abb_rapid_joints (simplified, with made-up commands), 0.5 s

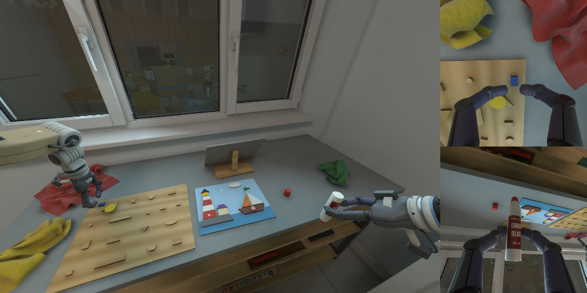R joints 110 65 -98 128 -49 -7 21, 443 -217 192, 51 48 -71, -68 73 0, 19, tips 0 -18 146, 0 18 146. L joints 108 61 -129 57 -72 20 -62, 378 608 37, 0 0 -100, 85 53 0, 18, tips 0 18 130, 0 -17 130. Torso joints 412. Base. Head 14 31. Camera 117 23 544, 83 21 -52, 25 -97 0
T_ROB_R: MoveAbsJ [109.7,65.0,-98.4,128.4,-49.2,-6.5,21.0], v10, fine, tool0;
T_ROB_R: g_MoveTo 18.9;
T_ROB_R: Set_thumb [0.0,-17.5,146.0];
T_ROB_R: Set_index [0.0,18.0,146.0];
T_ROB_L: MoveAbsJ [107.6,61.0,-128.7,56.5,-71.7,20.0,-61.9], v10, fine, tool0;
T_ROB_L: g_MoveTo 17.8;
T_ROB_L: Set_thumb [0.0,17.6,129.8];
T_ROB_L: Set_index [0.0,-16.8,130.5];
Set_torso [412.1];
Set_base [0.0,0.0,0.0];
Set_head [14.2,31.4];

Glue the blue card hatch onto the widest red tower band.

T_ROB_R: g_MoveTo 3.5;
T_ROB_R: Set_thumb [0.0,3.7,136.8];
T_ROB_R: Set_index [0.0,-12.6,130.4];
T_ROB_L: MoveAbsJ [107.8,61.0,-128.4,57.1,-71.8,19.6,-61.5], v10, fine, tool0;
T_ROB_L: Set_thumb [0.0,17.1,130.1];
T_ROB_L: Set_index [0.0,-17.1,130.6];
